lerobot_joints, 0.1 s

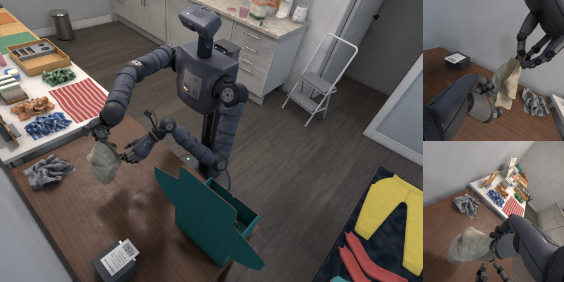R joints 102 -19 -99 29 76 -116 120, 621 19 298, 0 0 -100, 16 -99 0, 0, tips 14 41 122, 22 50 126, 3 48 123, -13 46 122, -28 49 109. L joints 23 17 -37 126 -4 -79 101, 542 41 201, 49 -65 -58, -80 -60 0, 34, tips 15 -23 125, 21 -71 126, 4 -72 125, -13 -72 121, -27 -74 109. Torso joints 704. Base. Camera 868 768 1057, -55 -44 -71, -70 71 11
{"right_j1.pos": 102.3, "right_j2.pos": -19.4, "right_j3.pos": -99.0, "right_j4.pos": 28.8, "right_j5.pos": 75.8, "right_j6.pos": -115.6, "right_j7.pos": 120.3, "right_grip.pos": 0, "right_thumb_x.pos": 14.0, "right_thumb_y.pos": 40.5, "right_thumb_z.pos": 122.4, "right_index_x.pos": 21.6, "right_index_y.pos": 50.1, "right_index_z.pos": 125.6, "right_middle_x.pos": 2.5, "right_middle_y.pos": 48.2, "right_middle_z.pos": 123.4, "right_ring_x.pos": -12.7, "right_ring_y.pos": 46.4, "right_ring_z.pos": 121.7, "right_little_x.pos": -28.0, "right_little_y.pos": 49.4, "right_little_z.pos": 109.4, "left_j1.pos": 22.9, "left_j2.pos": 17.4, "left_j3.pos": -37.0, "left_j4.pos": 126.1, "left_j5.pos": -4.3, "left_j6.pos": -79.3, "left_j7.pos": 101.5, "left_grip.pos": 35, "left_thumb_x.pos": 15.1, "left_thumb_y.pos": -22.6, "left_thumb_z.pos": 124.7, "left_index_x.pos": 20.8, "left_index_y.pos": -71.5, "left_index_z.pos": 125.5, "left_middle_x.pos": 4.1, "left_middle_y.pos": -71.7, "left_middle_z.pos": 125.5, "left_ring_x.pos": -12.5, "left_ring_y.pos": -71.6, "left_ring_z.pos": 121.5, "left_little_x.pos": -27.4, "left_little_y.pos": -74.3, "left_little_z.pos": 109.0, "t1.pos": 704.1, "forward.pos": 0.0, "left.pos": 0.0, "turn_left.pos": 0.0}

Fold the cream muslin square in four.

{"right_j1.pos": 102.3, "right_j2.pos": -19.4, "right_j3.pos": -99.0, "right_j4.pos": 28.8, "right_j5.pos": 75.8, "right_j6.pos": -115.7, "right_j7.pos": 120.3, "right_grip.pos": 0, "right_thumb_x.pos": 20.6, "right_thumb_y.pos": 75.8, "right_thumb_z.pos": 101.2, "right_index_x.pos": 18.0, "right_index_y.pos": 24.4, "right_index_z.pos": 111.7, "right_middle_x.pos": 4.7, "right_middle_y.pos": 40.1, "right_middle_z.pos": 118.8, "right_ring_x.pos": -12.7, "right_ring_y.pos": 46.5, "right_ring_z.pos": 121.8, "right_little_x.pos": -27.9, "right_little_y.pos": 49.3, "right_little_z.pos": 109.4, "left_j1.pos": 23.0, "left_j2.pos": 16.2, "left_j3.pos": -37.8, "left_j4.pos": 124.1, "left_j5.pos": -5.5, "left_j6.pos": -78.1, "left_j7.pos": 101.8, "left_grip.pos": 36, "left_thumb_x.pos": 15.3, "left_thumb_y.pos": -22.3, "left_thumb_z.pos": 124.7, "left_index_x.pos": 20.7, "left_index_y.pos": -71.7, "left_index_z.pos": 125.6, "left_middle_x.pos": 4.2, "left_middle_y.pos": -72.0, "left_middle_z.pos": 125.8, "left_ring_x.pos": -12.6, "left_ring_y.pos": -71.6, "left_ring_z.pos": 121.5, "left_little_x.pos": -27.3, "left_little_y.pos": -74.2, "left_little_z.pos": 109.0, "t1.pos": 704.1, "forward.pos": 0.0, "left.pos": 0.0, "turn_left.pos": 0.0}
